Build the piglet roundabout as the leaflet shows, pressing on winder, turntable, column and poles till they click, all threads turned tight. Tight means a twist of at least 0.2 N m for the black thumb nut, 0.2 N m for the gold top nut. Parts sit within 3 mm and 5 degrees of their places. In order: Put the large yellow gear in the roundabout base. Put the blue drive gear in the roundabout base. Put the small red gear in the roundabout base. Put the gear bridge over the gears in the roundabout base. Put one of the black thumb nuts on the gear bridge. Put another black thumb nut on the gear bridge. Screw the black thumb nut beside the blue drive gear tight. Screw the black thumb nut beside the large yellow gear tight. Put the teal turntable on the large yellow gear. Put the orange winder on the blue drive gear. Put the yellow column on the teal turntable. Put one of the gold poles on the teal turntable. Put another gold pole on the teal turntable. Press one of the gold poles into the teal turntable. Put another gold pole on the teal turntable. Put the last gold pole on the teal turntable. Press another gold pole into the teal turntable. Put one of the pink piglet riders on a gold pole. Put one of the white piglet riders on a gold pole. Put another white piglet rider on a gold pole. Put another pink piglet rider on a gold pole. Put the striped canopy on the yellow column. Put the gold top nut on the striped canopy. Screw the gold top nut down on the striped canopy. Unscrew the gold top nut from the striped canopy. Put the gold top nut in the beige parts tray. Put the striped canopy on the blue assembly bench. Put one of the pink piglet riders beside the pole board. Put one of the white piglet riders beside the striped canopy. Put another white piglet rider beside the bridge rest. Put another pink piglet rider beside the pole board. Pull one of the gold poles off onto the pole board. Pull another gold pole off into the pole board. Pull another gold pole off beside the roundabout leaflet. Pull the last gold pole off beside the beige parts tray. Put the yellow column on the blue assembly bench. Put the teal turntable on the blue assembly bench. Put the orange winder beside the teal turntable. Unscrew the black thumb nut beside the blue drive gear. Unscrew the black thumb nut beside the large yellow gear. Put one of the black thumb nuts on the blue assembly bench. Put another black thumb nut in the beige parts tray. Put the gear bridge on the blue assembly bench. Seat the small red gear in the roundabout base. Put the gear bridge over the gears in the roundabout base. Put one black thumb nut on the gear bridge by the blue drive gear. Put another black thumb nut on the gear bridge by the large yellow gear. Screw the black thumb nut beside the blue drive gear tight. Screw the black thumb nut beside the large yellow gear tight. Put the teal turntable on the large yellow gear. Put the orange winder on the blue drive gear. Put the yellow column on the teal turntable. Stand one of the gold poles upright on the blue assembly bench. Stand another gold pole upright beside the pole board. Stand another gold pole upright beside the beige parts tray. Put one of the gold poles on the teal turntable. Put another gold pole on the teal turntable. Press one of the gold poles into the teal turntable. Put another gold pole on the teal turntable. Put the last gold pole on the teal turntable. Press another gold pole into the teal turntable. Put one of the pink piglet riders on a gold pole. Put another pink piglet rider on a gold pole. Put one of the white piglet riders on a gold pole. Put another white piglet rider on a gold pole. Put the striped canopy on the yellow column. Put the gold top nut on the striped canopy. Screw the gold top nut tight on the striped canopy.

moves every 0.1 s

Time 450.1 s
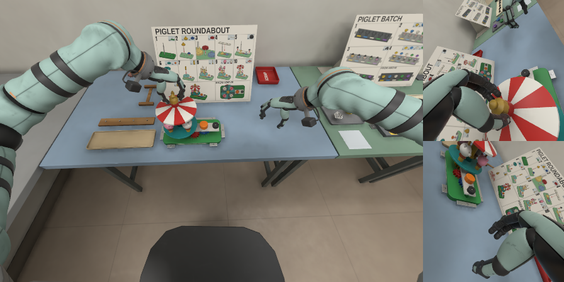C557 R551599334500600500430500571051t513508605i520571605m505571606e621556268 L470582343499600500411499454030t513482604i521440605m505439605e394557289 E501546

L500499499499553499500m501500500
L500499499499554500500
L501498499500550500500
L501498499500531500500
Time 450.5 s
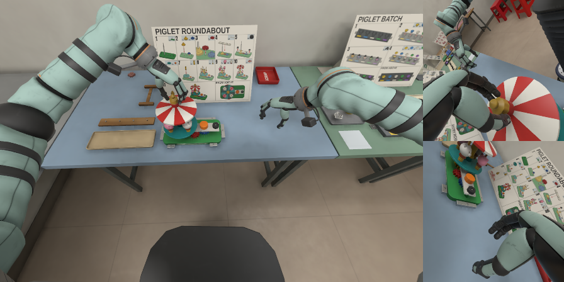C557 R551599334500600500430500571051t513508605i520571605m505571606e621556268 L470582343500600500405500531030t513482604i520439605m506439605e407557296 E501546

hold
hold
hold
L499499498500500500500
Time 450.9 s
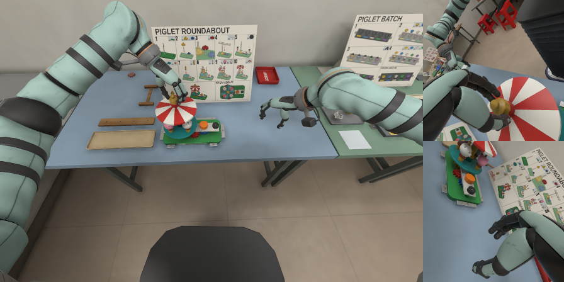C557 R551599334500600500430500571051t513508605i520571605m505571606e621556268 L470582343500600500408500540030t513482604i520439605m506439605e409556298 E501546

hold
Lt500496500i500505500m500505500
L500499500
Lt500496500i500506500m500505500
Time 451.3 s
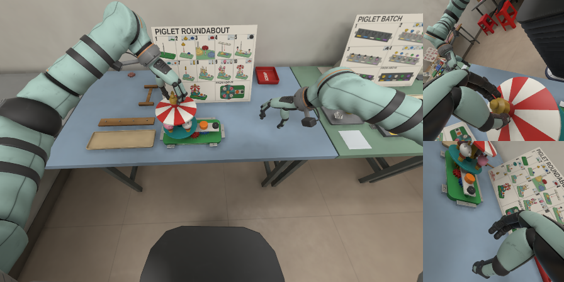C557 R551599334500600500430500571051t513508605i520571605m505571606e621556268 L470582343500600500408500540025t513481604i520443606m506443605e409557297 E501546

Lt500499500i500501500m500500499
L499499499500488500500t500495499i500501499m500501499
L499499499500466501500t500492498i500503499m499502499
L500498498501451500500t500491498
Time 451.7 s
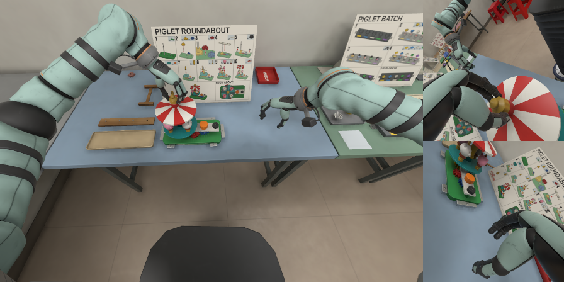C557 R550599334500600500430500571051t513508605i520571605m505571606e621556268 L469583343499600499401499517022t512479604i520444605m506445604e404558295 E501546

L500498498501446499500t502491498i499504499m500503499e471503481
L500498498501445499500t503490498i499504499
L501498498501446499500t504490498m500503499
L501498498500446499500t504488497i499507498m500505498
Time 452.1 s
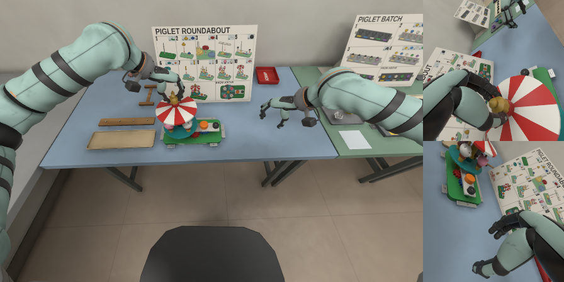C557 R551599334500600500430500571051t513508605i520571605m505571606e622556268 L470583343499600500421499439020t511478604i520445605m505445604e393555288 E501546

L502498498500446499500m500506498e505485506
L502498498501446500500t505488497i499508498
L502498499501445500500
L502497499500445500500
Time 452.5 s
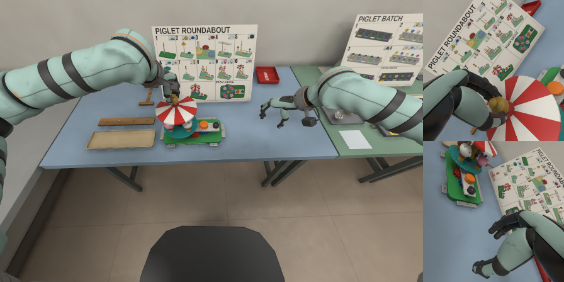C557 R551598334500600500430501571051t513508605i520571605m505571606e622556268 L469582343500600499491499400019t511478604i520445605m506446604e398546292 E501546

L503497498500446500500
L502497499501458501500
L502497499501480502500
L502497499501495501500
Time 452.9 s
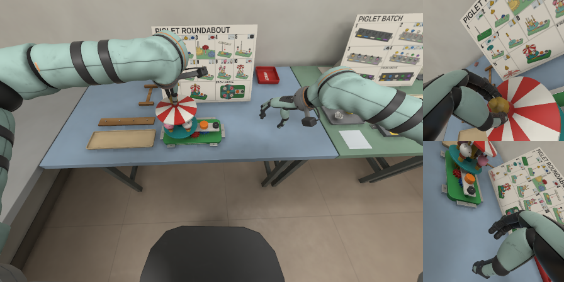C557 R551599334500600500430500571051t513508605i520571605m505571606e621556268 L469582343500600500548500412019t511478604i520445605m506446604e409536298 E501546

hold
Lt506487497i499507498
L502497500500501500500t503494499i500503499m500503499
L502498500500504500500t499500500i500501500m500500501
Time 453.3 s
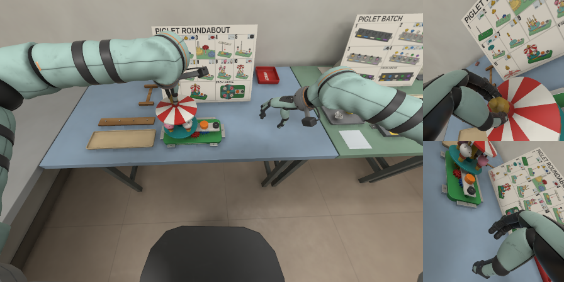C557 R551598334500600500430500571051t513508605i520571605m505571606e621556268 L469582343500600500548500412020t511478604i520445605m506446604e409536298 E501546

L502498499500517500500t500501500i500499500m500499500
L502498499499536500500t500501500i500498500m500498500
L500499499499549500500t501502500i500498500m500498499
L499499498501553500500t501503500i500497500m500498499
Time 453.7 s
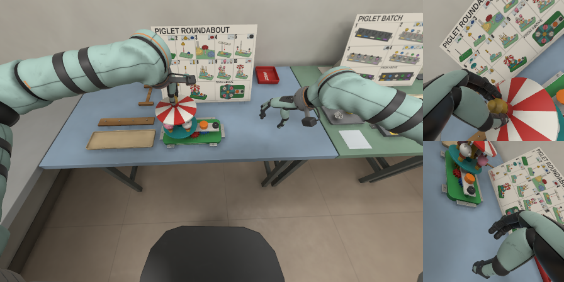C557 R550599334500600500430500571051t513508605i520571605m505571606e621556268 L470582343500600498501498400024t511480604i520443605m506443605e400545293 E501546

L498498498501553500500t500503500i500497500
L498498499500553499500e486523487
L499499500500553499500t500501500i500498500m500499500
L500500500500553499500t501500500m500498501
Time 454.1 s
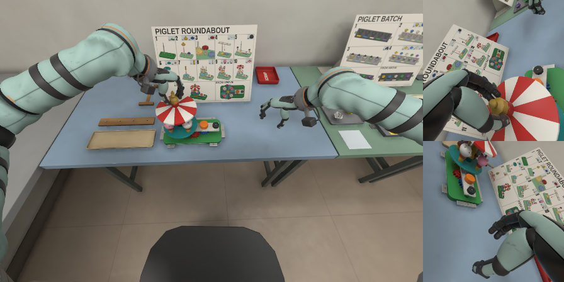C557 R551599334500600500430500571051t513508605i520571605m505571606e621556268 L470582343499600500428499430029t511482604i520440605m505441604e393554288 E501546

L500499500499553499500
L500498499499553500500
L500499498500553500500
L501498499500553500500
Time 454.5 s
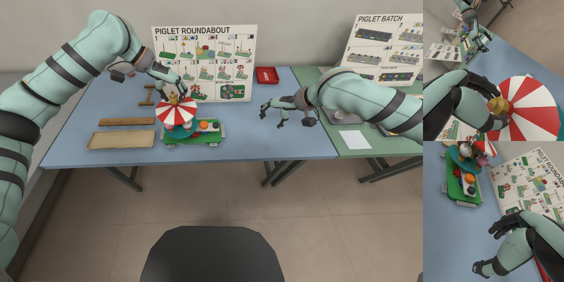C557 R551599334500600500430500571051t513508605i520571605m505571606e621556268 L470582343500600500400500503030t512482604i520439605m505440605e401557293 E501546

L501498499500541500500
L501498499500520500500t501500500
hold
hold
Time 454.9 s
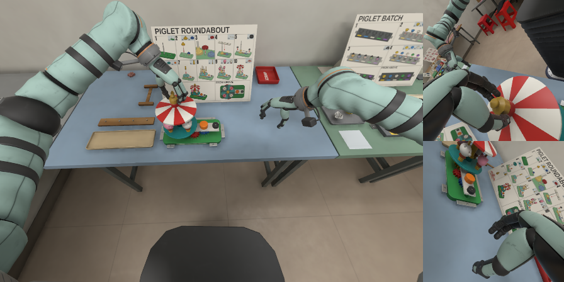C557 R550599334500600500430500571051t513508605i520571605m505571606e621556268 L470582343500600500408500540030t513482604i520439605m505440605e408556297 E501546

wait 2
L499499499
hold
L499499498
L499499498
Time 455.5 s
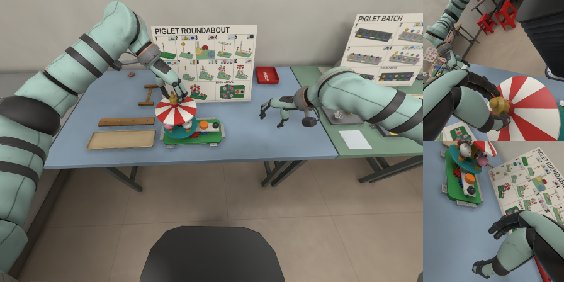C557 R550599334500600500430500571051t513508605i520571605m505571606e621556268 L470582343500600500408500540030t513482604i520439605m505440605e408556297 E501546

hold
hold
L500498499t500498500i500503500m500503500
L500497499t500496500i500505500m500505500
Lm500505500
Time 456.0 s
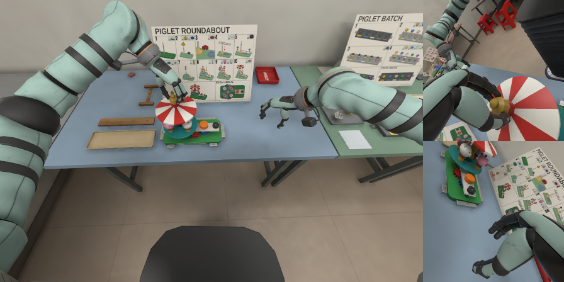C557 R551599334500600500430500571051t513508605i520571605m505571606e621556268 L470582343500600500408500540025t513480604i520443605m505443605e408556297 E501546

L500499499500496500500t500496500i500504500m500504500
L500499499500477500500t500499500i500501500m500501500
L499499499500457500500t500493499i500503499m500502499e473509483
L499498498501448500500t501488497i499505498m500504498
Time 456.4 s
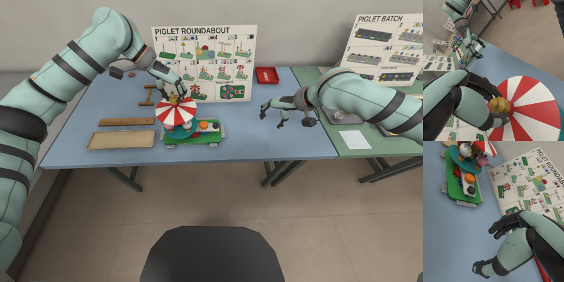C557 R551599334500600500430500571051t513508605i520571605m505571606e621556268 L470583343499600499400499496021t512479604i520444605m505445605e402558294 E501546

L499498498501446500500t502487497m500505498
L500498498501446499500t503487497i499507499m500506498e480492487
L501498499501446499500
L501498499500446499500t504488497i499507498
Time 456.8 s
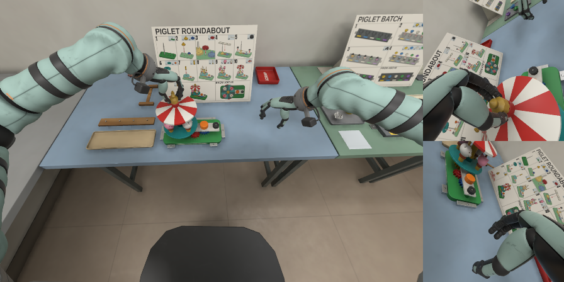C557 R551599334500600500430500571051t513508605i520571605m505571606e621556268 L470582343499600499435499424019t511478604i520445605m506446605e393554288 E501546

L501498498500445500500t504487497
L501498498501445500500i499506498m499505498
L502498498501446500500
L502498499501446500500
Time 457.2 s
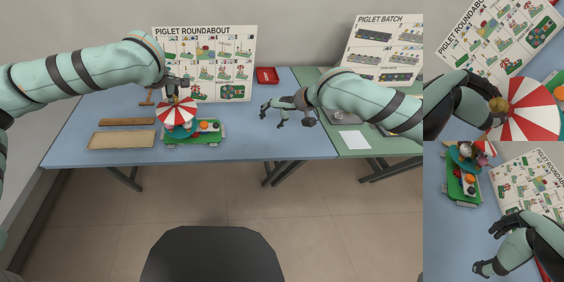C557 R551599334500600500430501571051t513508605i520571605m505571606e621556268 L470583343501600499512499401019t511477604i520445605m505446605e399544293 E501546

L502497499501449501500
L501497499501468501500t506487496
L501497500
L501497500500498501500
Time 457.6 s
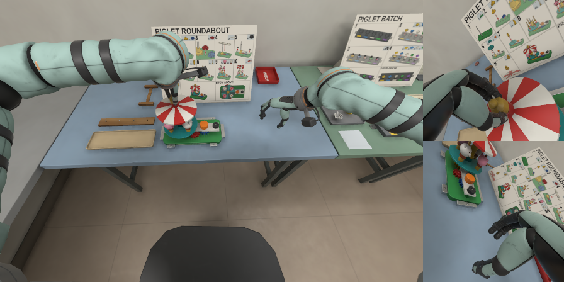C557 R551599334500600500430500571051t513508605i520571605m505571606e621556268 L469582343501600500548500412019t511478604i520445605m505446605e409536298 E501546

hold
hold
L501497500500503500500t504490498i499505499m500504499
L501498500500509500500t501497500i500502500m500501500
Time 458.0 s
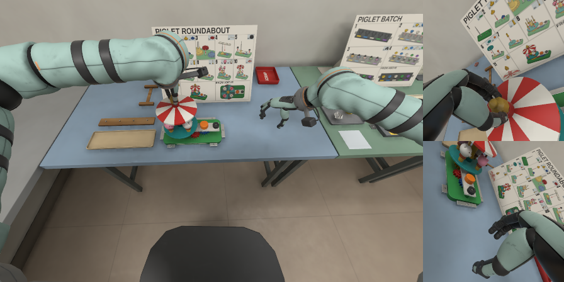C557 R551599334500600500430500571051t513508605i520571605m505571606e621556268 L469582343500600500545500411020t511478604i520445605m505446605e409536298 E501546

L501498499500527500500t500501500i500499500m500499500
L501498499500544500500t500501500i500499500m500498500
L500499499500552500500t500502500i500498500m500498500
L499499499500553500500t500502500i500497500m500498500
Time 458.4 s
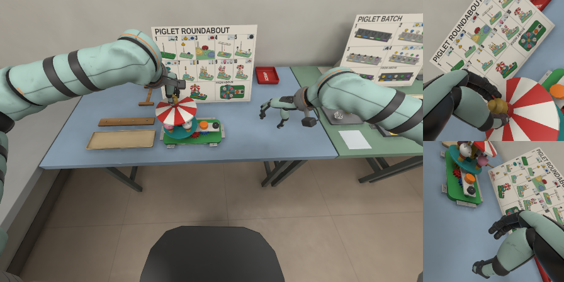C557 R551599334500600500430500571051t513508605i520571605m505571606e621556268 L470582343500600499481499402024t512480604i520443605m505443605e398546292 E501546

L499498499501553500500t500503500i500496500m500497500e482525485
L499498499500553499500
L499499500500553499500t500501500m500498500
L499499500500553499500t501500500i500499500m501498500
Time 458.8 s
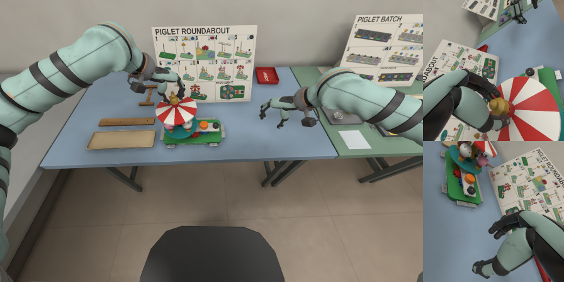C557 R551599334500600500430500571051t513508605i520571605m505571606e621556268 L470582343499600500416499446029t511482604i520440605m505440605e393554288 E501546

L500499499499553499500
L500499499499553500500
L500498499500553500500
L501498498500550500500
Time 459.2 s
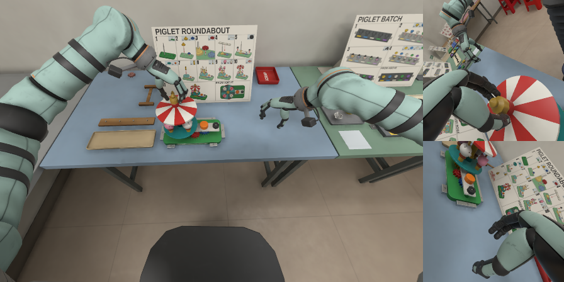C557 R551599334500600500430500571051t513508605i520571605m505571606e621556268 L470582343500600500403500523030t512482604i520439605m506439605e403557294 E501546

L501498498500531500500
L500498499500511500500
hold
L499499498
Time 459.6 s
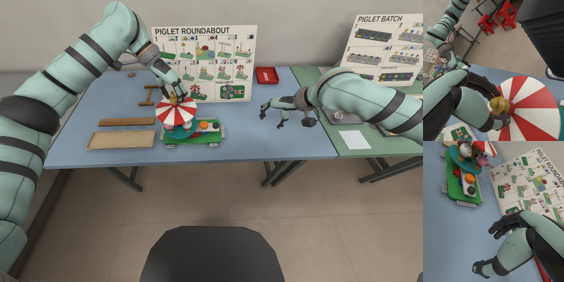C557 R551599334500600500430500571051t513508605i520571605m505571606e621556268 L470582343501600500408500540030t512482604i520439605m506439605e408555297 E501546

hold
hold
L501498499500500501500t500495500i500505500m500505500
L501498498
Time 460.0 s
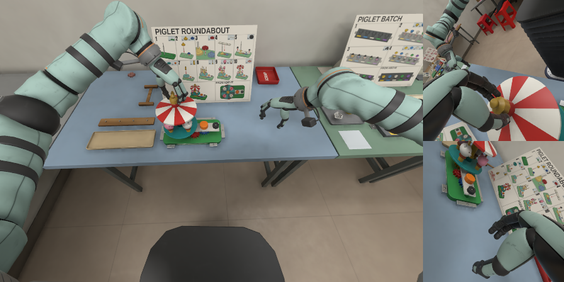C557 R551599334500600500430500571051t513508605i520571605m505571606e621556268 L470582343500600500408500540026t512480604i520442605m506441605e409555298 E501546

Li500505500m500505500
L500498498500496500500t501498500i500501500m500500499
L500498498500477500500t501494499i500501499m500501499
L500499499500456500500t502489498i500503499m500503499e473509484
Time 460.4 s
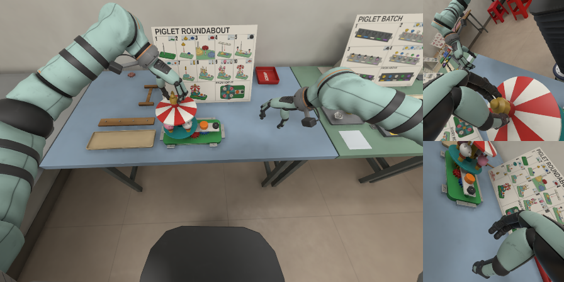C557 R550599334500600500430500571051t513508605i520571605m505571606e621556267 L470582343499600500401499517023t512480605i520444605m506444604e405556296 E501546

L499499498500447500500t502487497i499504499m500504499
L499498498501446500500t502487497i499504499
L501498498501446499500t504486496i499507498m499505498
L501498498501445499500t504487497e489488493
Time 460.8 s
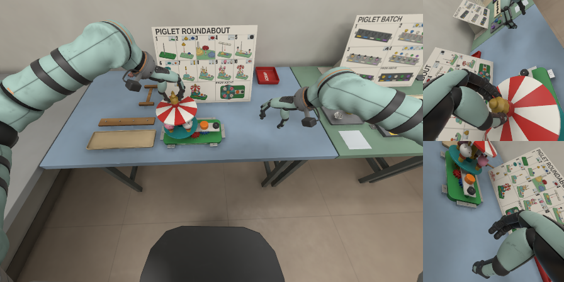C557 R551599334500600500430500571051t513508605i520571605m505571606e622556268 L470583343499600499421498439019t510477604i520445605m505446604e394554288 E501546

L501498498500446499500
L502498498501446499500t505487497
L502498498501445500500
L502498498501445500500
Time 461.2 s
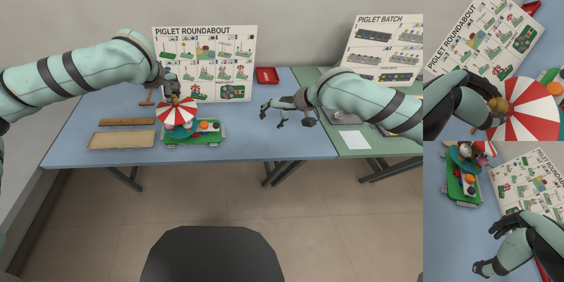C557 R551599334500600500430501571051t513508605i520571605m505571606e622556268 L470583343500600498491499400019t510477604i520445605m505446604e397546291 E501546

L502497499501445500500
L502497499501449501500
L502497499501469501500
L502497499501489501500
